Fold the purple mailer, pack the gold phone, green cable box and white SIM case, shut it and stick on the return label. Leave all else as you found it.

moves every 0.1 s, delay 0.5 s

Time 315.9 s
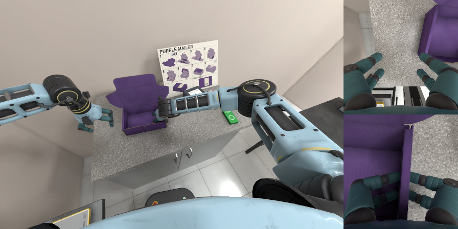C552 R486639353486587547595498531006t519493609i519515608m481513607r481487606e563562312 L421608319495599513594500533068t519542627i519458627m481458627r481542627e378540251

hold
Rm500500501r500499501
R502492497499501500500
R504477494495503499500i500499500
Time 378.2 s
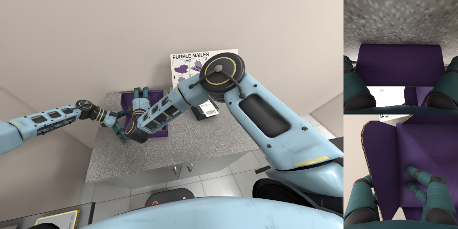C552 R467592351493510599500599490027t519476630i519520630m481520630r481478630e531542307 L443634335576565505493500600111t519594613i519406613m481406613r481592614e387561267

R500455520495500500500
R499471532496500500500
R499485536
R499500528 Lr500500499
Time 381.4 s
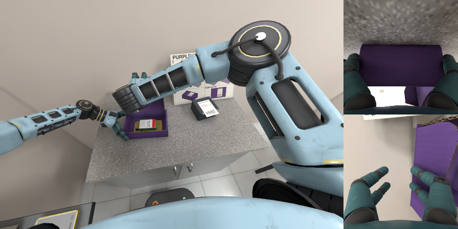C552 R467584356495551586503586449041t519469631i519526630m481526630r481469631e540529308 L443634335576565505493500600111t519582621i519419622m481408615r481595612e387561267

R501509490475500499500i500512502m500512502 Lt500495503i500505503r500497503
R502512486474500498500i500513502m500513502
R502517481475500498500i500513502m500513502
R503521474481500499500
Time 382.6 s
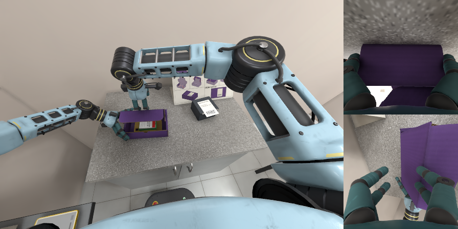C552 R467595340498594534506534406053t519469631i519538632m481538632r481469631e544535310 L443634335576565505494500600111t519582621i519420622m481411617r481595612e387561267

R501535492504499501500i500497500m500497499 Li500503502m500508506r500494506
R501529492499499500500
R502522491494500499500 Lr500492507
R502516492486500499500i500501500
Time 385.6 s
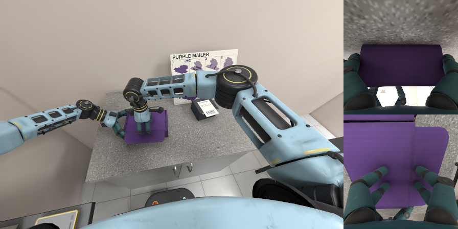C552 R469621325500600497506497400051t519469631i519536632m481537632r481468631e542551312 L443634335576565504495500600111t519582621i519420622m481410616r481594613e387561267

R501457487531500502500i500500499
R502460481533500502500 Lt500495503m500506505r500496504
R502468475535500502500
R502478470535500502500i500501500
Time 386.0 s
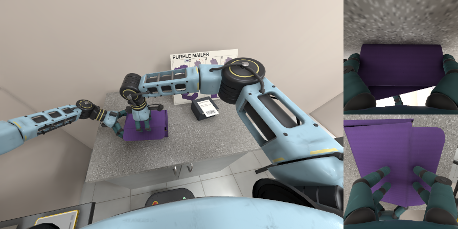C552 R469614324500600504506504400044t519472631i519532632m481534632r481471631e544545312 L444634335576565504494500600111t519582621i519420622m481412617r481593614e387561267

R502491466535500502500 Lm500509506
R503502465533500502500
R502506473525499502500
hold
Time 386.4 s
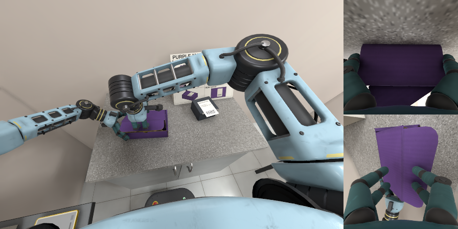C552 R469601322498594534506534406044t519469631i519530631m481531632r481469631e544533310 L443634335576565504494500600111t519582621i519420622m481412617r481593614e387561267

R502502494 Lm500506504r500493506
hold
hold
hold
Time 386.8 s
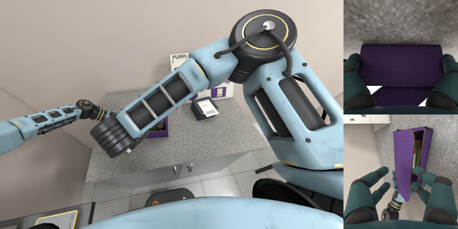C552 R469594312496571570504571429045t519469631i519531631m481531632r481469631e535524304 L443634335576565504494500600111t519581621i519420622m481411617r481595612e387561267

hold
hold
R500501501 Lm500505504r500496504
hold
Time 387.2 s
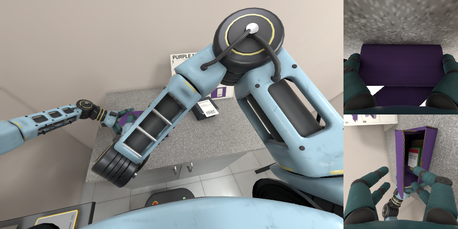C552 R470595309495561579504579439045t519469631i519531631m481531632r481469631e529524301 L444634335576565504494500600111t519582621i519421623m481412617r481594613e387561268

R500501501
hold
Lm500507505r500493506
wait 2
R501510504508501500500
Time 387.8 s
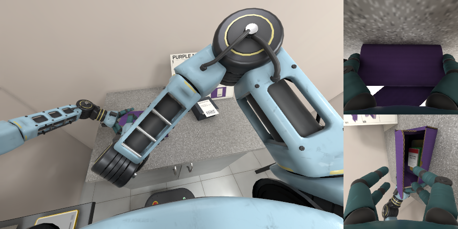C552 R470595309495561579504579439045t519469631i519531631m481531632r481469631e529524301 L444634335576565504494500600111t519581621i519421622m481410616r481595612e387561267

R501518509515501501500 Lr500496504
R500520518518501501500
R499516525517500501500
R499511532513500501500e494515503
R499506535510500501500
R500499536507500501500 Lr500493506
R500491535506500501500
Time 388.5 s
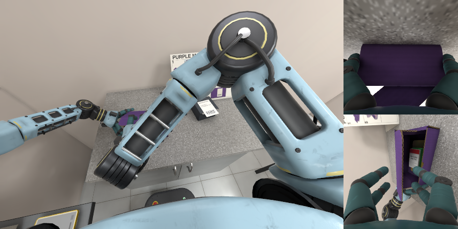C552 R469597310495556582504583444045t519469631i519531631m481531632r481469631e526525300 L443634335576565504494500600111t519581621i519420622m481411617r481594613e387561267

R499484534
R499481533501500500500
R499480533499500500500 Lr500496504
R499481533498500500500
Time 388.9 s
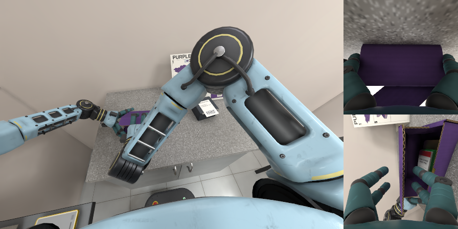C552 R469601319495542591503591458045t519469631i519531631m481531632r481469631e522529300 L444634335576565504494500600111t519581621i519420622m481411617r481595612e387561268

R499483534
R499486536498500500500
R499489537m500500499
R499493537500499500500 Lr500493506
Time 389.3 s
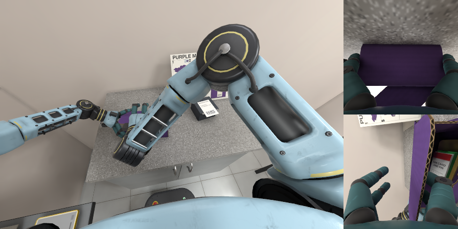C552 R468598330495538592502593462045t519469631i519531631m481531632r481469631e526528301 L444634335576565504494500600111t519581621i519420622m481411617r481594613e387561268

R499499535505499501500
R499506531511499501500
R500514527519500501500
R499520524525500502500e479536502 Lr500496504
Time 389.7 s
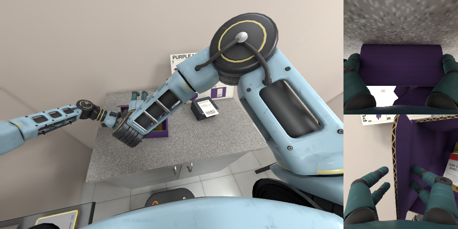C552 R468592341496540592502592460045t519469631i519531631m481531632r481469631e531525303 L444634335576565504494500600111t519581621i519420622m481411617r481595612e387561268

R499523523524500502500e483546505
R499522522520499502500m500501501e489547506
R500517516513499501500i500502501e494534504 Lm500506504r500493506
R501510507m500504502e497519502
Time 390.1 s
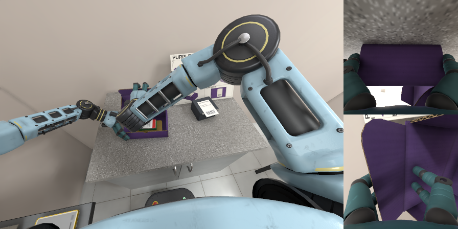C552 R467591352495537593502593464045t519469631i519531631m481531631r481469631e532527304 L443634335576565504494500600111t519581621i519420622m481411617r481594613e387561267

R502501489502500500500i500505502m500506502 Lr500492507
R503494472499500500500i500506502m500507502
R503488459497500500500i500506501m500507501
R503485452496500500500i500502500m500505500
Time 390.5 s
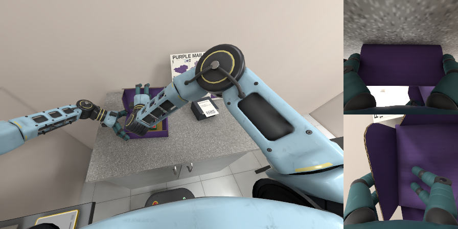C552 R467596360495513599500599487044t519469631i519529630m481528630r481469631e527538305 L444634335576565505494500600111t519582621i519421622m481411617r481596611e387561268

R503484450496500500500i500500499e496479493
R504483449496500500500i500498499m500501500r500501500 Li500506503m500505503r500495504
R504480450496501500500m500498499
R504476452496501499500m500497500
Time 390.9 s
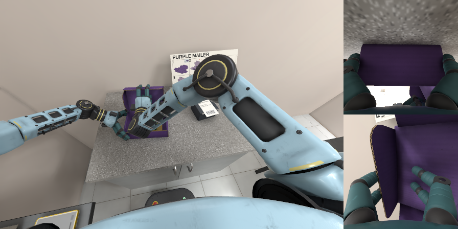C552 R467597358495509599500600492046t519468631i519530632m481530632r481468631e527541306 L444634335576565505494500600111t519581621i519421622m481411617r481594613e387561267

R503467464496501499500
R502457476496500499500m500498500e509469492 Lt499494503m500504503r500497502
R502450487497500500500e512460488
R501450493497500500500e514462488
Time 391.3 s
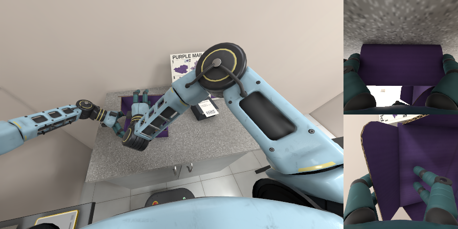C552 R467593345494513599500599487047t519469631i519532632m481534632r481469631e527535304 L443634335576565505494500600111t519581621i519421622m481411617r481594613e387561267

R501464496 Li500507504r500499501
R501479499
Lt500495503m500506505
hold
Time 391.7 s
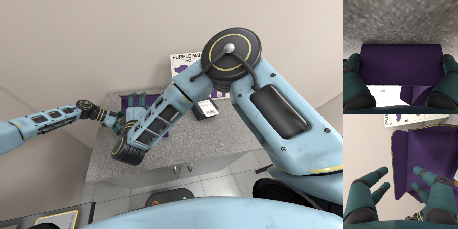C552 R468583331494518598501598482046t519469631i519531631m481532632r481469631e528529303 L444634335576565505494500600111t519581621i519421622m481412617r481593614e387561267

hold
hold
R500497513502500500500 Lm500509506r500499501
R499495526503500500500
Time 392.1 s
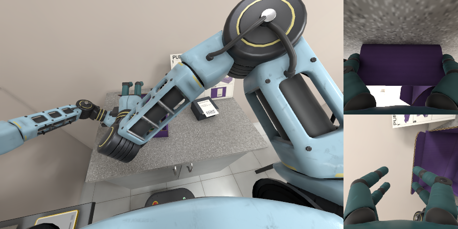C552 R468570329494521598501598479046t519469631i519531631m481531631r481469631e532519300 L443634335576565505494500600111t519581621i519420622m481411617r481593614e387561267

R499493535504500500500
R499493537504500501500
R499499527504500501500 Lm500505504r500497503
R500506516504500501500
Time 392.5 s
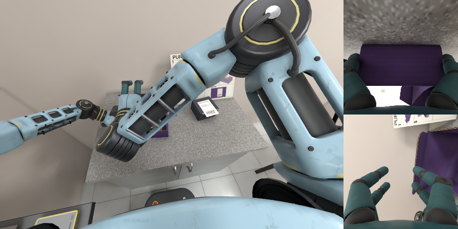C552 R469570329494521598501598480046t519469631i519531631m481531631r481469631e532518300 L444634335576565505494500600111t519581621i519420622m481409616r481593614e387561267

R500513506
R501517501503499500500
R501520502
R501522504
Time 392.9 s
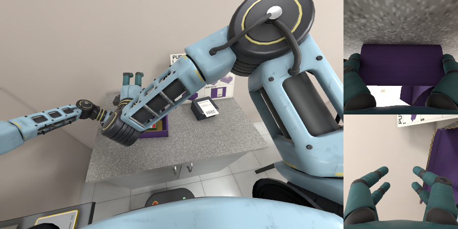C552 R468568340495517598501599484046t519469631i519531631m481531631r481469631e534519301 L444634335576565505494500600111t519581621i519421623m481412617r481595613e387561267

R501522507
R501523510i500502500m500502500 Li500506503r500495505
R500522512m500503500
R500520513i500503501e492511501
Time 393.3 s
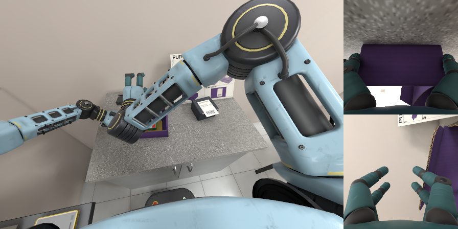C552 R468571342494513599501599487045t519469631i519530631m481530631r481469631e533521301 L444634335576565505494500600111t519581621i519421623m481411617r481595612e387561267

R500514510i500504501m500504500
hold
R501504502500500500500m500504500 Lr500493506
Ri500504500
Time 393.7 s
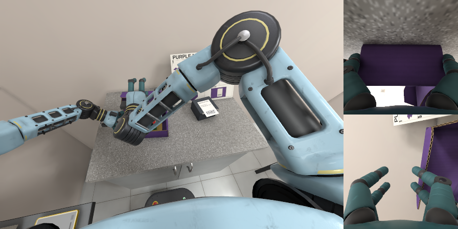C552 R468578344494512599501599488044t519469631i519529631m481529631r481469631e531525303 L444634335576565505494500600111t519581621i519421623m481411617r481596612e387561268

Rm500504500
hold
Lr500497503
hold
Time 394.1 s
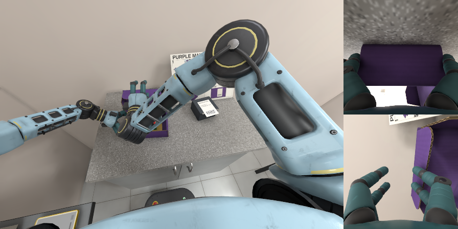C552 R467582347494512599501599488045t519469631i519530631m481530631r481469631e529527303 L444634335576565505494500600111t519581621i519421623m481410617r481596611e387561267

R501502502498500500500m500502501
R501506505490500499500
R501509507483500499500i500502500 Lr500494505
R502507507478500499500
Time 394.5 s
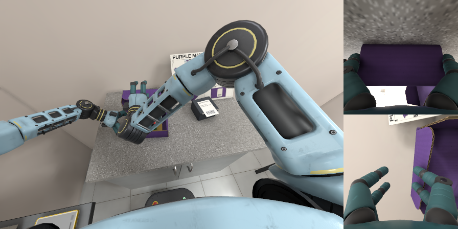C552 R467583347494512599501599488047t519469631i519532631m481532631r481469631e529528303 L444634335576565505494500600111t519581621i519421622m481410616r481594613e387561267

R501504506476500499500i500501500
R501502505475500498500 Lm500507505r500497503
R501502504475500498500i500502501
R501502503475500499500
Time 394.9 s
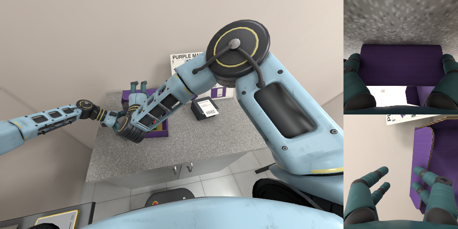C552 R467584348494518598501598482047t519469631i519532631m481532631r481469631e530527303 L444634335576565505494500600111t519581621i519421622m481410616r481595612e387561267

R501502502475500499500m500504500
R500503501475500499500
R500504500475499499500
R500505499474499499500i500503500m500505500
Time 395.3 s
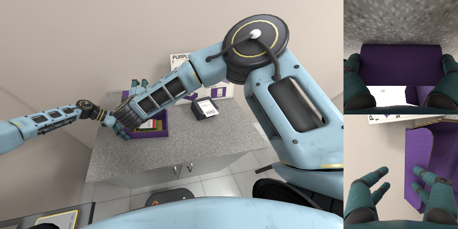C552 R468586349495543590502590457046t519469631i519531631m481530631r481469631e536526305 L444634335576565505494500600111t519581621i519421622m481410617r481594613e387561267

R500506497474499499500i500504500 Li500505503r500494505
R501508496474500499500
R501510494475500499500
R501512491475500499500 Li500506503m500506504r500497503
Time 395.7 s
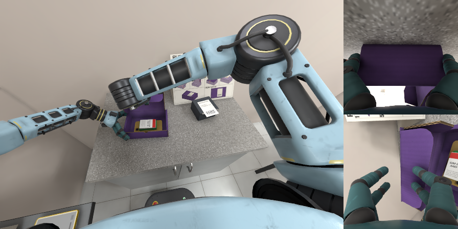C552 R468587349497566575504575434045t519469631i519530631m481530631r481469631e542527307 L443634335576565505494500600111t519581621i519421622m481411617r481595612e387561267

R501512489478500499500
R501510492485500499500i500500501m500501501
Rm500500501
Ri500498501m500499501
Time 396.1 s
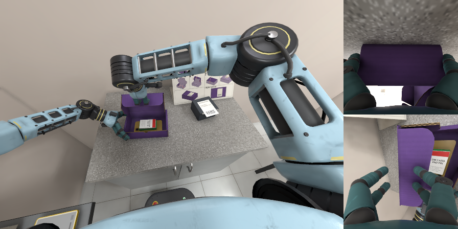C552 R468589347497584554505554416047t519469631i519532631m481533631r481469631e544530309 L443634335576565505494500600111t519581621i519421622m481411617r481593614e387561267

Ri500498500m500498500 Li500505503m500504503r500494505
Ri500497500m500497500
hold
R501505497m500497500
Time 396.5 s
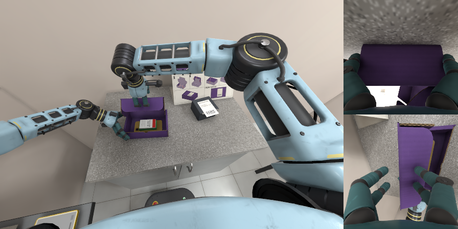C552 R468592344498594535505535406049t519469631i519534631m481534631r481469631e543534310 L443634335576565505494500600111t519581621i519421623m481412617r481595612e387561267

R501514486501500500500i500497499 Lt499494504r500498502
R502525476502499500500m500498500e504501501
R503534470504499500500m500498500
R503539471506500500500
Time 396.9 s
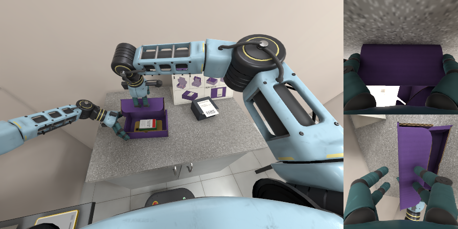C552 R468592344498595532505532405048t519469631i519533632m481533631r481469631e543534310 L443634335576565505494500600111t519581621i519421622m481411617r481593614e387561267

R503541477508500500500m500499500
R502541484508500500500
R502540490507500501500i500500501
R501536492
